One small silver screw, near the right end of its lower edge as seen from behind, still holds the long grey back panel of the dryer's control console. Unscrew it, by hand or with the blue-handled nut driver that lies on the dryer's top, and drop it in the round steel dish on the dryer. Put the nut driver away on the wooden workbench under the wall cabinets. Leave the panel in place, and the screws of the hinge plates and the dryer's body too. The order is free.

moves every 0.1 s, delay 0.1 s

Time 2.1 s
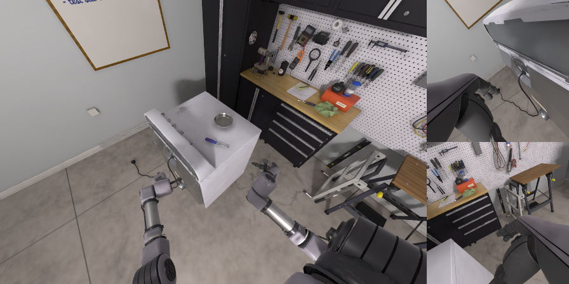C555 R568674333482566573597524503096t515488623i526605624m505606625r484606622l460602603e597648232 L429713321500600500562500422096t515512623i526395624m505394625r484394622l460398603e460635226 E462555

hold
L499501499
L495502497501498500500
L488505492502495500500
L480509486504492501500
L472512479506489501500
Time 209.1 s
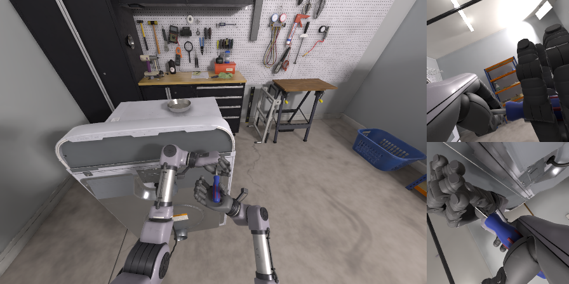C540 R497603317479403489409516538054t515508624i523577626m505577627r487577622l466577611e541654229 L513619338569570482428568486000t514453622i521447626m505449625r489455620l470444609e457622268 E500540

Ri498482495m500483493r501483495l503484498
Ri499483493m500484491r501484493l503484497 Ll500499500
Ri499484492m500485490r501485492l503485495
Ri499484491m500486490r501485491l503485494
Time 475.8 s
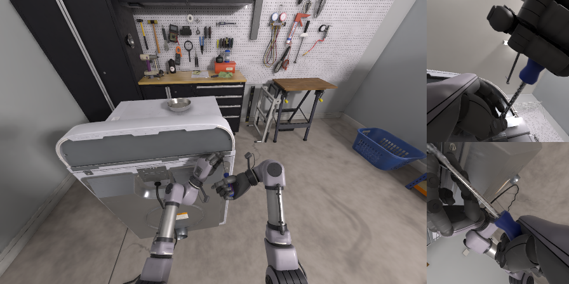C540 R499619323407477473475597504000t519565607i522542564m505540565r489534560l474534556e549636258 L509621361571504570497600497007t516463624i522438625m505444624r489463559l473464554e456642251 E500540

Rt492469512i500498497m500502495r500506500 Lm500502502
Rt491466510m500503494r499506502l499504499 Lm500502502
R500494507510498497500t492465505i500502496m500503494r499507503
Rt494468501i500504497r499507504l499505501
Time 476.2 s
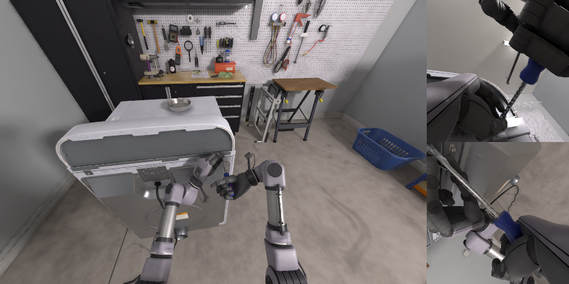C540 R499619323406477473476597504000t512536621i521539564m505539565r489533560l474533555e549636258 L508621361571504570497600497007t516463624i522438625m505445626r489463559l473464554e456642251 E500540

Rt496481499i500504498m500503495l499505502 Lm500501499
Rt499494499i500505499r499507503l499506502 Lm500500498
Rt500501500l499506502
Lm500500499
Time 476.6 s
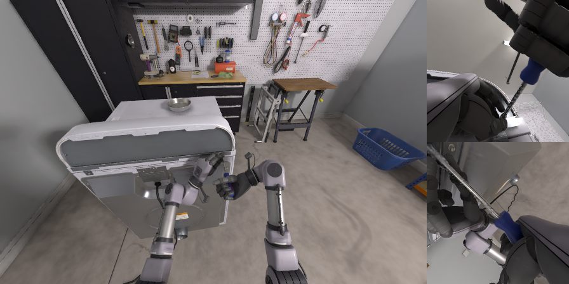C540 R499619323406477473476597503018t506507622i522541565m505539565r489534562l474534556e549636258 L508621361571504570497600497007t516463624i522438625m505445626r489463559l473464554e456642251 E500540

hold
Ri500500497m500502498r500500490l499503496
Ri500500496m500504498r500500490
R500493508510500498500i500500494m500504497l499503496 Lm500501500
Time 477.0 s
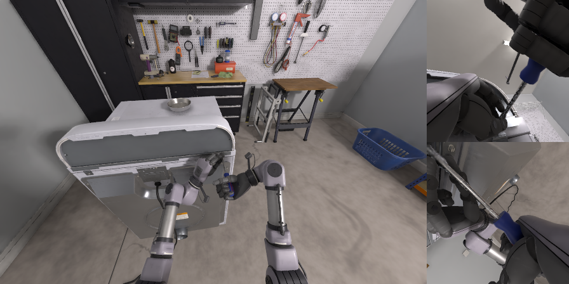C540 R499619323406477474476597503017t506509622i522542565m505539565r489537566l474534556e549636258 L508621361571504570497600497007t516463624i522438625m505444625r489463559l473464554e456642251 E500540

R500491511507508503500i500502494l499504499
R502488514503515512500m500503496l499505501
R507482514499514529500i500503495m500503495l499506503
R513477512496510546500
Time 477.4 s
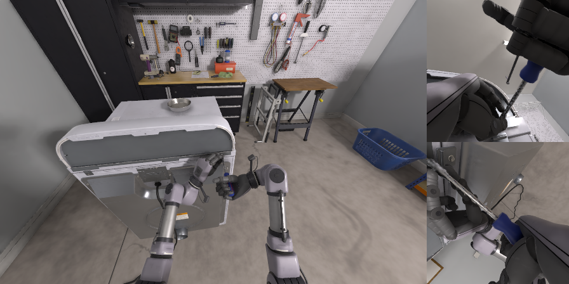C540 R499617325406469487468595505017t506509622i522541564m505540565r489535562l474533554e551640254 L508621361571504570497600497006t516463624i522438625m505444625r489463559l473464554e456642251 E500540

R520477511495506555500
R526481510495504558500i500500498m500499498l499503498
R529488510495503558500i500501495m500498496l499503496
R529493510494502559500i500501492m500497494l500502494 Lm500501499
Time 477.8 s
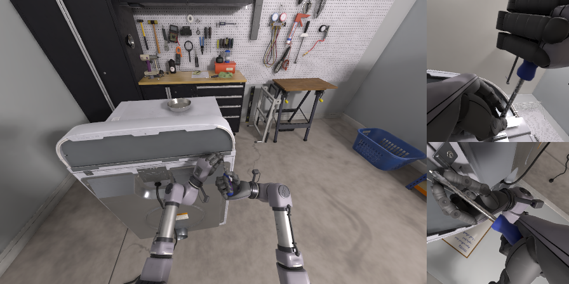C540 R506606327450414501414550500018t506509622i522542568m505542567r489535562l474535558e558647245 L508621361571504570497600497006t516463624i522438625m505444626r489463559l473464554e456642250 E500540

R528497509494502562500i500501492m500499492l500501492
R525500508497503559500i500500491m500501491
R517500502511506540500i500501492m500503494l500502493 Lm500502499
R509495497524511519500
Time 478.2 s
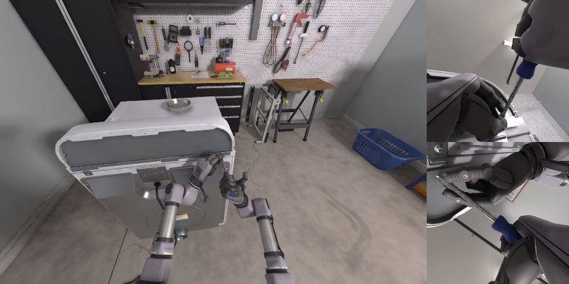C540 R520606330527405513404473500015t506509622i521540565m505537563r489535561l474534556e550648243 L509621361571504570497600497007t516463624i522438625m505444625r489463559l473464554e456642251 E500540

R507494498521511508500 Lm500501500
R508492501513509505500
Ri501506501m500507501l499505501 Lm500499501
R507490503i501507503m500507503l499506502 Lm500499501
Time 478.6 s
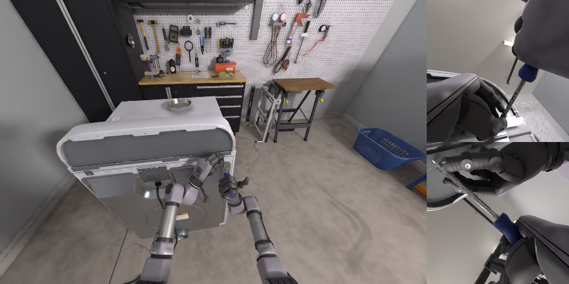C540 R522607327541409498409459497014t506509622i521538563m505536563r489535563l474532555e547641252 L508621361571504570497600497006t516462624i522438625m505445625r489463559l473464554e456642250 E500540

Ri501507502m500508503l499506502 Lm500499501
Rt500500501i501506501r500502494l499504499
Rt503516501i500504497m500504496r500503495l500502495 Lm500501500
Rt506530500i500501493m500501492l500500492 Lm500501499
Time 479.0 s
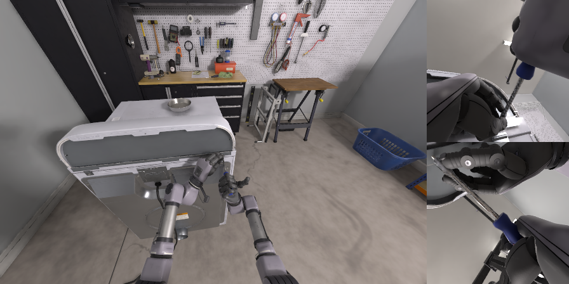C540 R522607327543410496410457497019t506509623i522543569m505542570r489535561l473536562e547640253 L508621361571504570497600497006t516462624i522438625m505443626r489463559l473464554e456642251 E500540

Rt508536496i500500492m500500491
Rt509538489i500500492m500500491r500504497
Rt509536483i500500491m500501490r500505499 Lm500501499
Rt508530481m500501490r499506501 Lm500502499
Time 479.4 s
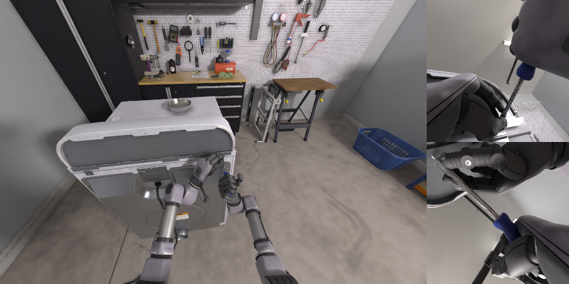C540 R522607327543410496410457497000t514547619i522541566m505539567r489534559l474534560e547640253 L508621361571504570497600497006t516462624i522438625m505444625r489463559l473464554e456642251 E500540

Rt507523482i500501491r499507502
Rt506522482r499507503 Lm500503499
Rt506521481r499507503
Rt506521481r499507503
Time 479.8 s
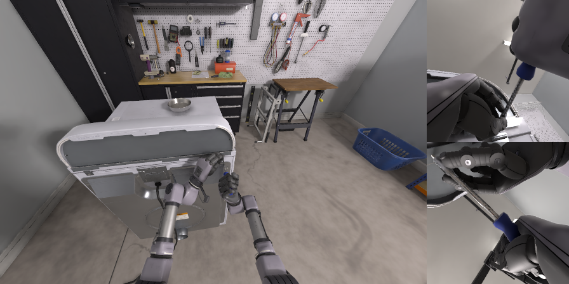C540 R522607327543410496410457497000t518562610i522541565m505539566r489534561l474534560e547640253 L508621361571504570497600497006t516462624i522438625m505444625r489463559l473464554e456642251 E500540

Lm500504499
hold
R505492504507508497500
R498490503510508481500
R490489502513508463500
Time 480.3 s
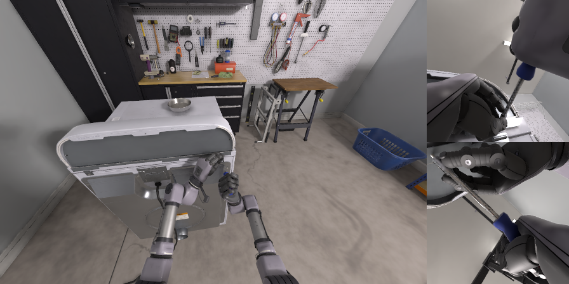C540 R521606327539408496408461497000t518562609i522541565m505538566r489534563l474534559e547640253 L508621361571504570497600497006t516462624i522438625m505445626r489463559l473464554e456642251 E500540

R485491501515507453500
R482494501516506450500
R482498502516505450500t506521481i500503498m500504498r500501491 Lm500500499
R482503502516505448500i500504498m500506500 Lm500499499
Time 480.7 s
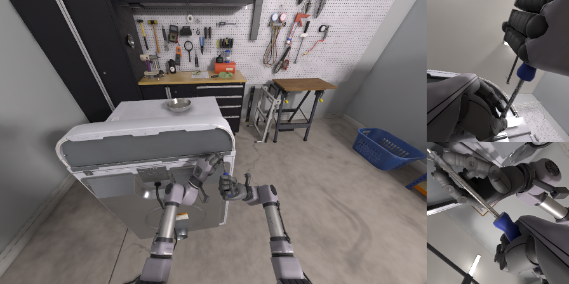C540 R510606325477404484403524494000t518562608i521539564m505536564r489536565l474533558e556642251 L508621361571504570497600497006t516463624i522438625m505445626r489463559l473464554e456642250 E500540

R484508503516504447500t506521481m500507502 Lm500499499
R486511504517504447500t507525477i500503497m500506500
R489514505517503447500i500503496m500505499l499503498
R492514506516502449500i500502495m500504497 Lm500501501
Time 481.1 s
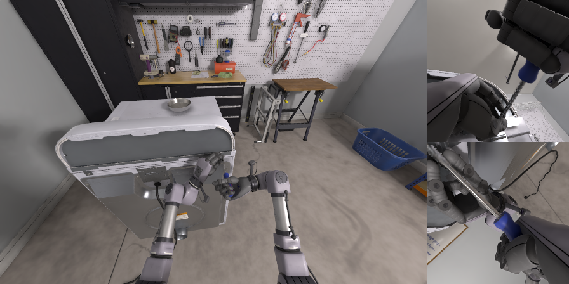C540 R501613323421445474443582500000t519566606i522542565m505540567r489532559l474532555e557640254 L509621361571504570497600497007t516463624i522438625m505443625r489463559l473464554e456642251 E500540

R495506506513501467500
R497499506511500484500
hold
R499495506
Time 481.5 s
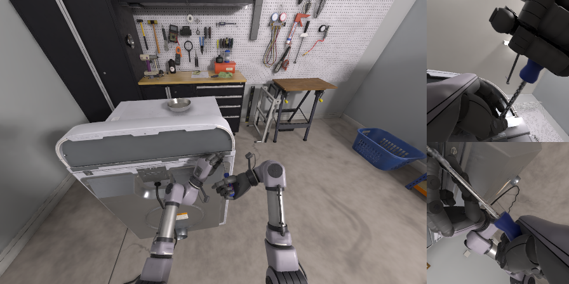C540 R499619323406478474476597505000t519565606i522542565m505540566r489532558l474532555e550636258 L509621361571504570498600497007t516464624i522438625m505444626r489463559l473464554e456642251 E500540

Rt502511493i500500498m500500496r499506502l499505501
Rt490473514i500499497m500500495r499507504l499506503
Rt490471511i500499494m500501492
Rt489466510i500500493r499507503
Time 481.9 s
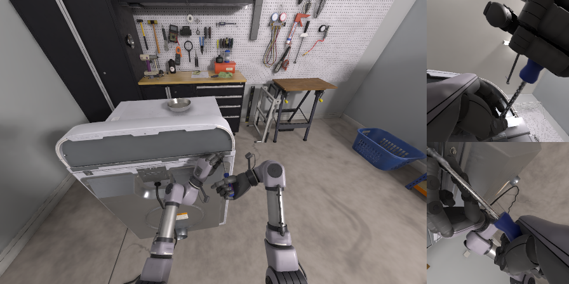C540 R499619323406478474476597504000t514552615i521540565m505539566r489532561l474532556e549636258 L509621361571504570497600497007t516464624i522438625m505444626r489463559l473464554e456642251 E500540

Rt491461505i500502493m500502491r499508503l499506502
Rt493468502i500502495m500502492l499506502
Rt497482499i500503496m500502493
Rt499497499i500504498m500503494r500504497l499505500
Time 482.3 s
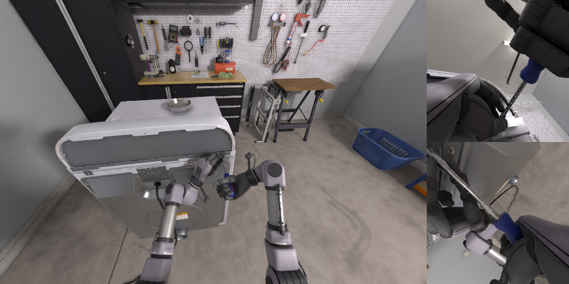C540 R499619323406478474476597504015t503509622i521539564m505538565r489537566l474533559e549636258 L509621361571504570497600497007t516464624i522438625m505444626r489463559l473464554e456642251 E500540

Rt500503500i500505499m500503495r500501493l499504499
hold
hold
R499491509507506504500i500501497m500504498l499502495
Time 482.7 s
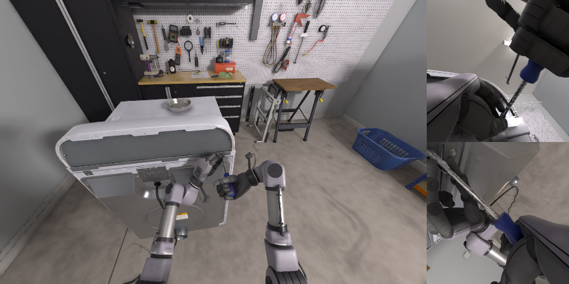C540 R499619323406478475477597504015t503510622i522541565m505538565r489537566l474533559e549636258 L509621361571504570498600497007t516464624i522438625m505444626r489463559l473464554e456642251 E500540

R501487513503515512500i500501496m500505499l500502494
R506482513499514529500i500502494l500502494
R511478511496509546500i500501493m500504497
R519478510494505556500i500501492m500503495l499504498
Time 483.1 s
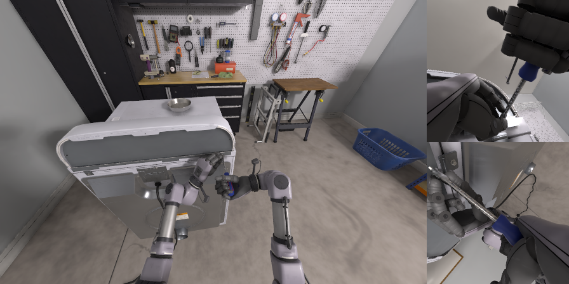C540 R500613326414450494450586504016t503511622i522542566m505541567r489537564l474531555e553642251 L508621361571504570497600497007t516463624i522438625m505444626r489463559l473464554e456642251 E500540

R524481509494503559500i500500491m500502493l499505501
R528488509494502558500
R528493510494502560500i500500496m500497497l499503498 Lm500501499
R528499510493502562500i500503496m500493494l500502495
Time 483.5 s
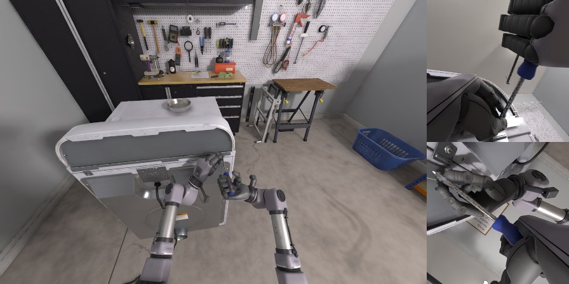C540 R511605328476403505403524499017t503511622i521540566m505545568r489538565l474535560e558648244 L508621361571504570497600497006t516463624i522438625m505444626r489463559l473464554e456642250 E500540

R527502509496502560500m500494495l500500492 Lm500502498
R519502503510505539500m500496493
R511500498522511518500i500500492m500500491l500501492 Lm500503498
R507495498520511507500i500500491m500503494l500501492 Lm500503499
